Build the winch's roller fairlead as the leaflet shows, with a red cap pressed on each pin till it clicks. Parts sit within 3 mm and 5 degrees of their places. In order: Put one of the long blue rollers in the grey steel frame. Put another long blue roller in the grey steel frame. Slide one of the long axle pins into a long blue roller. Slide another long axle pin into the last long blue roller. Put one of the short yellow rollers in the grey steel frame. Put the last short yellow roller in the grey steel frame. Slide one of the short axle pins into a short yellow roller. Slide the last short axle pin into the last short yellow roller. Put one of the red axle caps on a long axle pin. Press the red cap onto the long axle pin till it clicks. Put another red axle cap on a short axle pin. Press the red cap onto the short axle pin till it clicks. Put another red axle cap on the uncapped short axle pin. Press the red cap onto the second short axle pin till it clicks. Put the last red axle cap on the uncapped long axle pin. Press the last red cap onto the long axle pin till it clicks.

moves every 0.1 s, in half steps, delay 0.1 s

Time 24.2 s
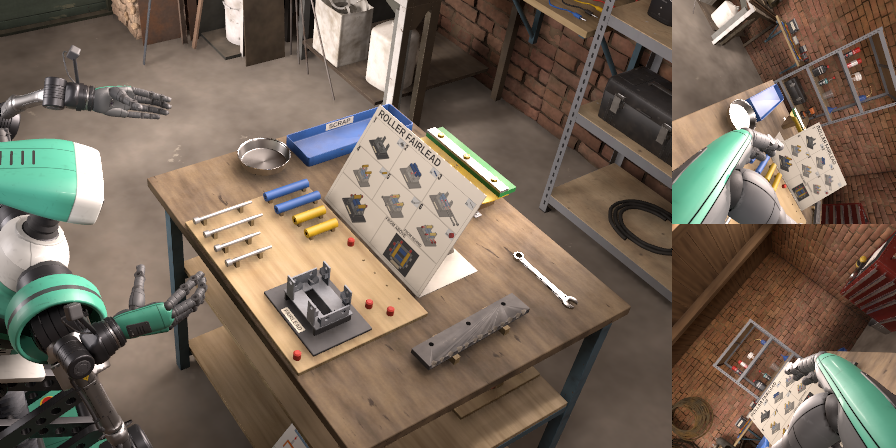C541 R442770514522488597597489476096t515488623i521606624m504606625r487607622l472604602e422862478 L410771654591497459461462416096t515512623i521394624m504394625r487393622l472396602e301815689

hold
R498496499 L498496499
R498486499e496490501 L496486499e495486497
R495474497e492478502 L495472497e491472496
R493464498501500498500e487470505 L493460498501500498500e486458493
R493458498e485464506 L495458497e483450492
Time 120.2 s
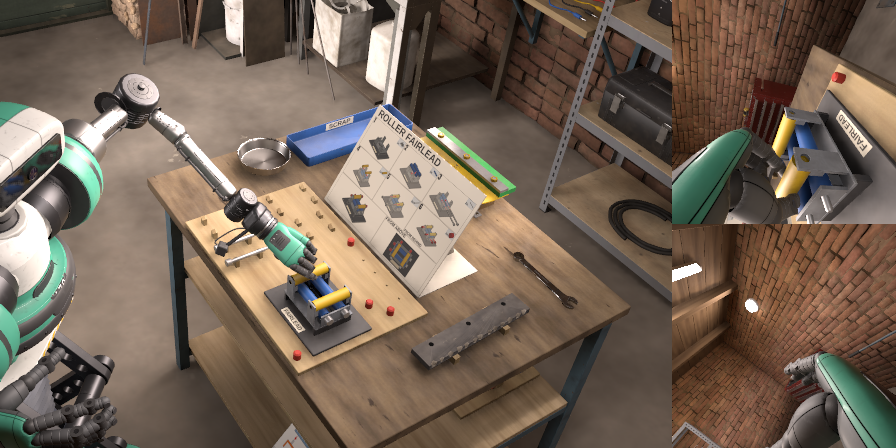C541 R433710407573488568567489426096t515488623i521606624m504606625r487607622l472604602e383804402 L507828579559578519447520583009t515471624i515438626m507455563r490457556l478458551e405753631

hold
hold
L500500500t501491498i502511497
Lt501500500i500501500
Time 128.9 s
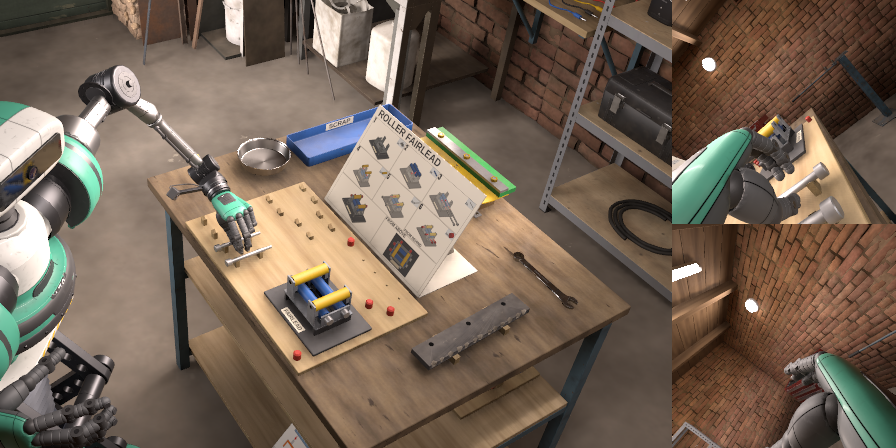C541 R433710407573488568567489426096t515488623i521606624m504606625r487607622l472604602e383804402 L465841610536582455455557569021t515471625i524435625m506435626r490460566l479461560e393750634

hold
L501502498
hold
hold
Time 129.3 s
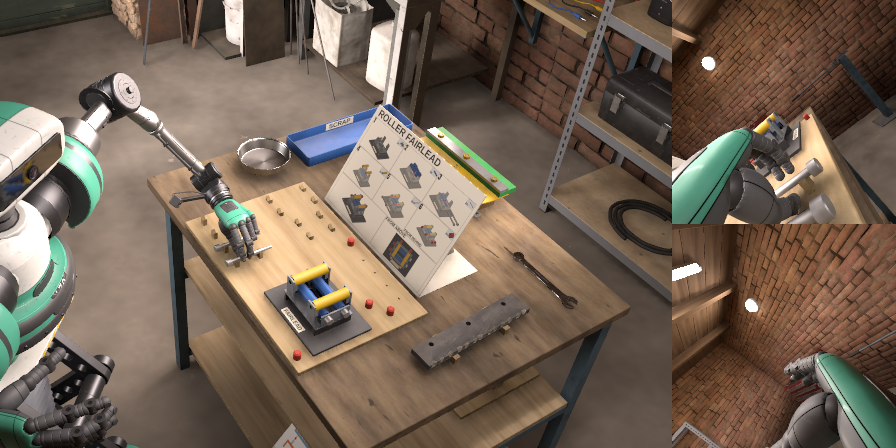C541 R433710407573488568567489426096t515488623i521606624m504606625r487607622l472604602e383804402 L467844608536581455455558568021t515471625i524435625m506435626r490460566l479461560e393754634

Lt500497500i500502500m500503500
Lt500494500i500505500m500506500
hold
Lt500495500i500505500m500506500
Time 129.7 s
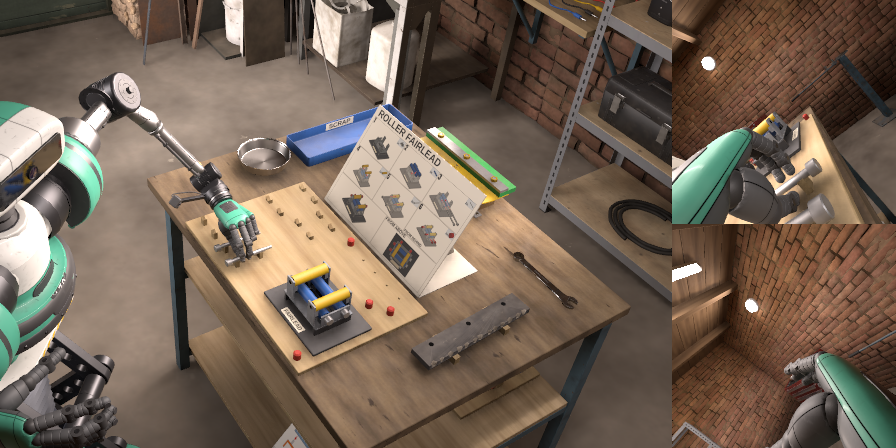C541 R433710407573488568567489426096t515488623i521606624m504606625r487607622l472604602e383804402 L466844608536582455455558568014t515468625i524438625m506439626r490460566l479461560e393754634

Lt500495500i500505500m500506500
Lt500495500i500505500m500506500
Lt500500499i500505500m500501499
Lt500493498i499503499m500504498r500500499l500500499
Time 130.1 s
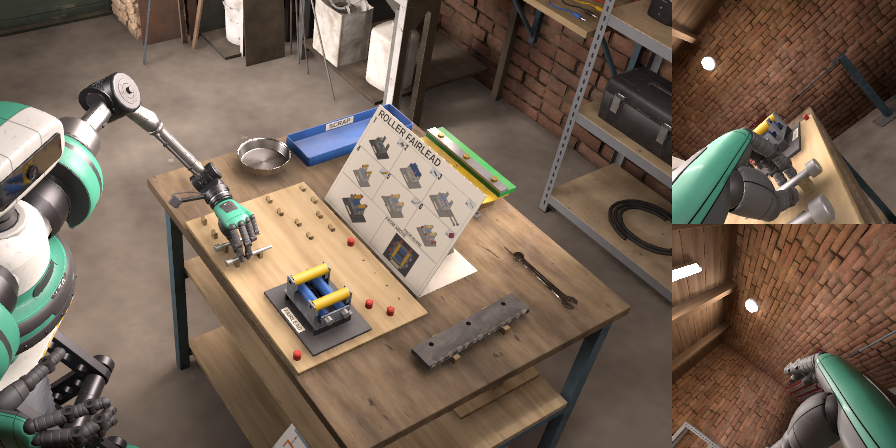C541 R433710407573488568567489426096t515488623i521606624m504606625r487607622l472604602e383804402 L466844608537581455455558568007t515465625i524443626m506443627r490460566l479461560e393754634

Lt501486495i499505497m499507496r500500497l501500497
Lt502481493i498507496m499510495
Lr500500497l501500497
Lt502483494r500500497l501500497
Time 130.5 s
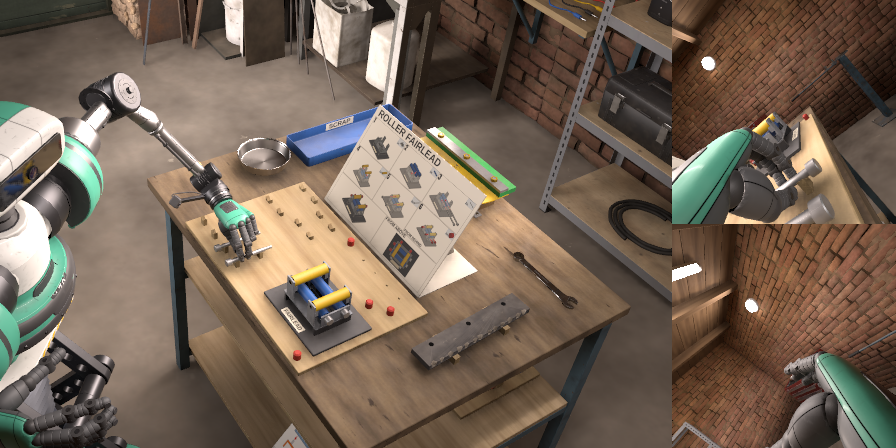C541 R433710407573488568567489426096t515488623i521606624m504606625r487607622l472604602e383804402 L466844608536582455455558568005t515463624i524443625m506443626r490460564l479461557e393754634

Li499508497r500500497
Lr500500497l500500498
Lr500500497l500500498
hold
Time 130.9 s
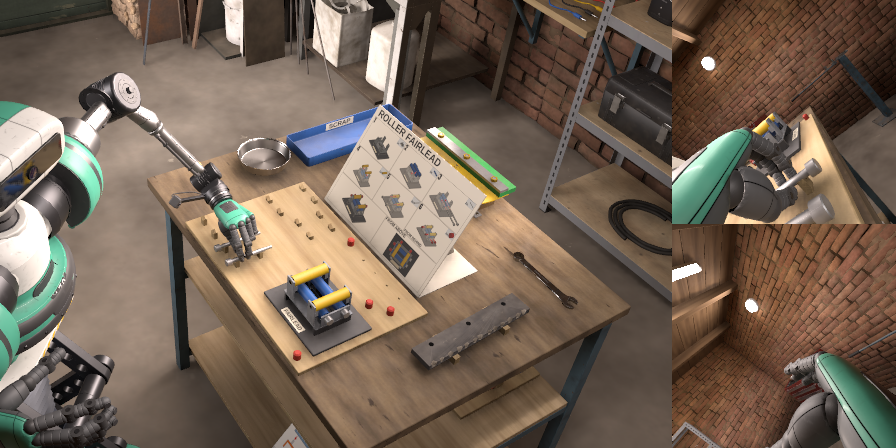C541 R433710407573488568567489426096t515488623i521606624m504606625r487607622l472604602e383804402 L466844608536582455455558568005t515463624i524443625m506443626r490460560l479461554e393754634

L500488500r500499498l500499498
L500470500
L505450486
L511432464r500499499l500499499
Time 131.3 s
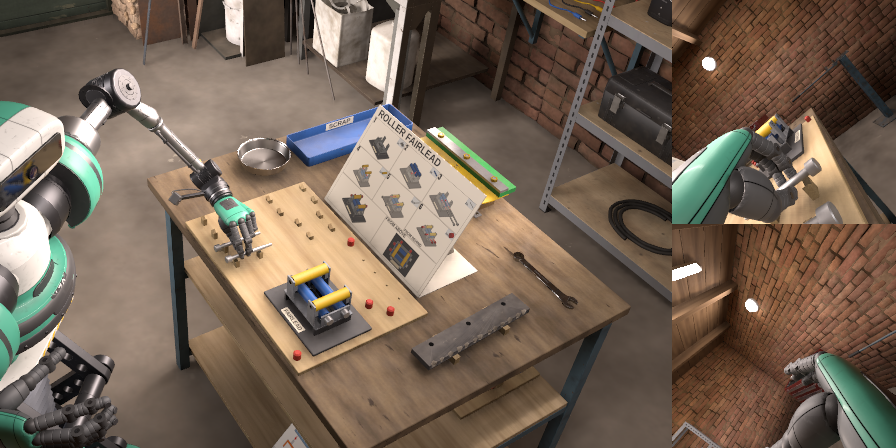C541 R433710407573488568567489426096t515488623i521606624m504606625r487607622l472604602e383804402 L467841608537582455455558568005t515463624i524443625m506443626r490459558l479460552e393752634

L519426437
L527430419
L530438408r499499499l500499499
L531442405498500499500
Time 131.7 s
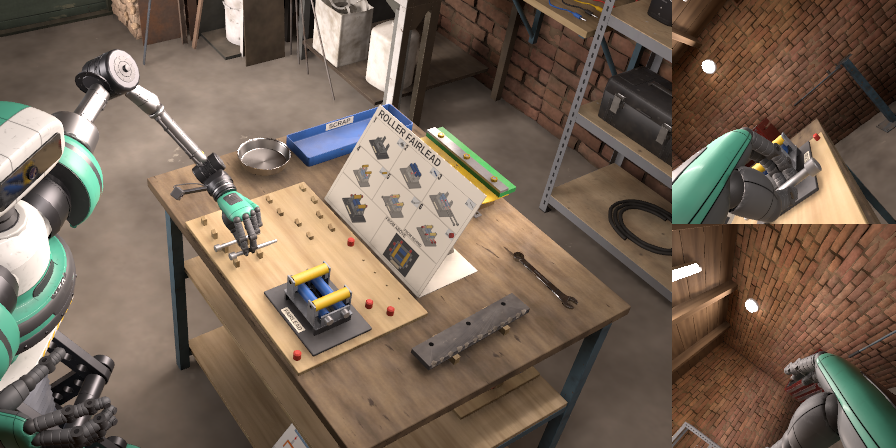C541 R433710407573488568567489426096t515488623i521606624m504606625r487607622l472604602e383804402 L471827595536582455455557568005t515463624i524443625m506443626r490459557l478459551e393739632

L530446401
L532452399497500497500
L533464396
L535478394498500499500
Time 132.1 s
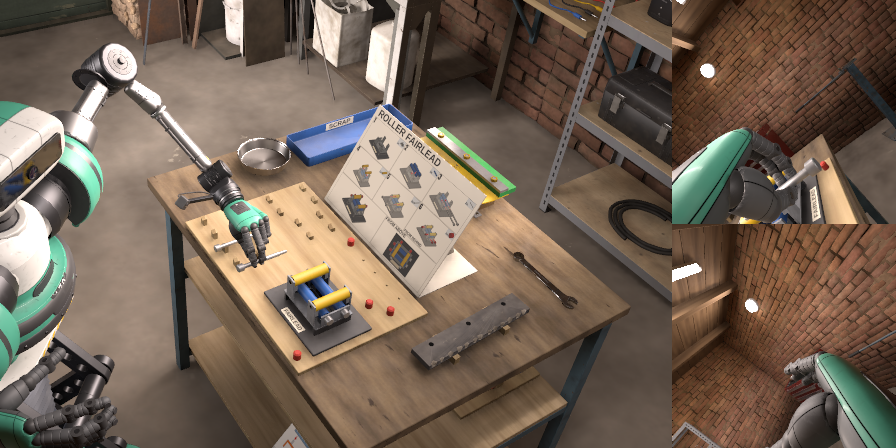C541 R433710407573488568567489426096t515488623i521606624m504606625r487607622l472604602e383804402 L477817575537581454456559568005t515463624i524443625m506443626r490458556l478458551e393735632

L531492405498500499500
L524504426
L519510444498500499500
L515512453
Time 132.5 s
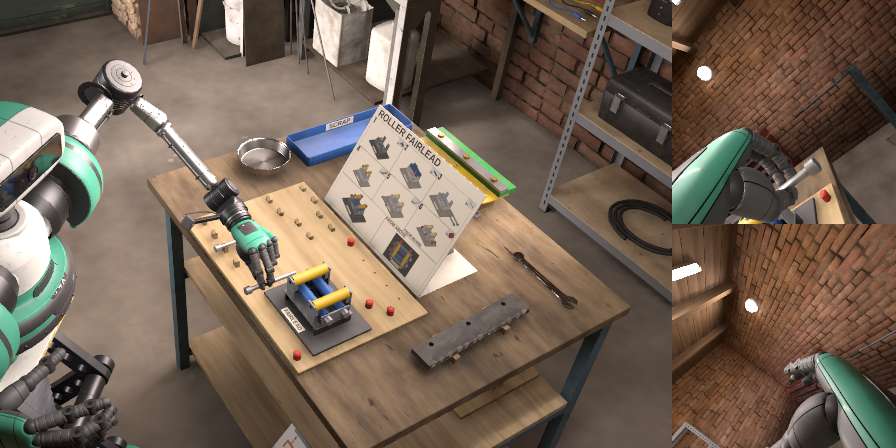C541 R433710407573488568567489426096t515488623i521606624m504606625r487607622l472604602e383804402 L483816557538580454456559568005t515463624i524443625m506443626r490458556l478458551e395747633

L518514456498498499500
L524524450
L528536441
L525544452500500498500
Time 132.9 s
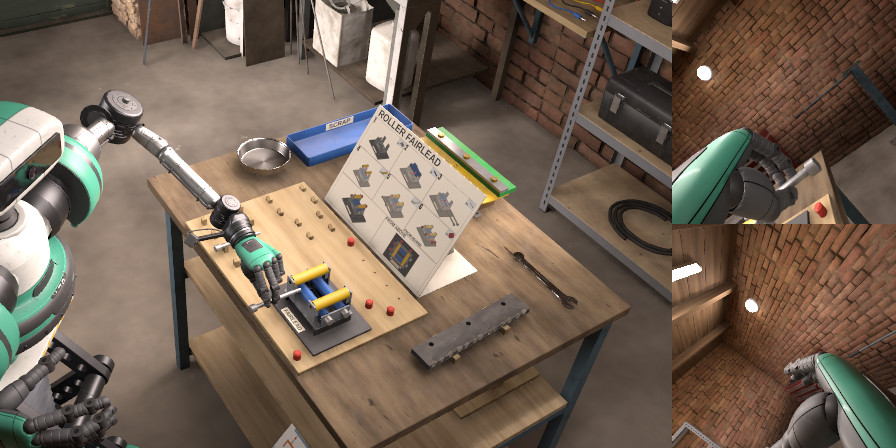C541 R433710407573488568567489426096t515488623i521606624m504606625r487607622l472604602e383804402 L486820547538579453456561566004t515463624i524443625m506444626r490458556l478458551e394766632

L517544477500500498500
L507530496
L500512502
hold
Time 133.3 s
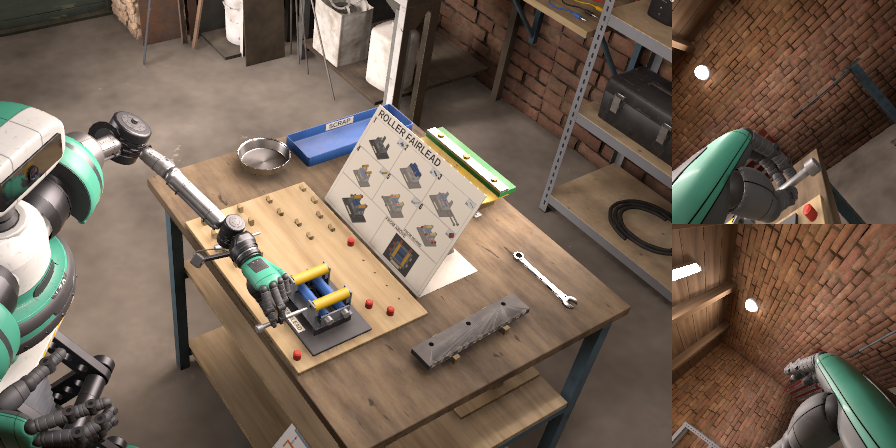C541 R433710407573488568567489426096t515488623i521606624m504606625r487607622l472604602e383804402 L489828542539579452457561566004t515463624i524443625m506444626r490458556l478458551e398777628

hold
hold
L507504504501502496500
L513508511502502491500
L516506514502502493500
